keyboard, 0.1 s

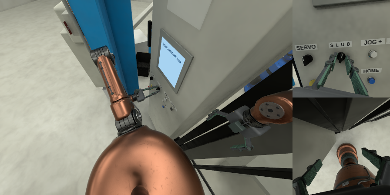R 358 502 124, 0 100 0, 42 0 -91, 138. L 82 672 517, 91 0 41, 39 34 -86, 31. Camera 1693, 0 84 54, 100 0 0

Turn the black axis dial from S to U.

L> a2 s1 z14
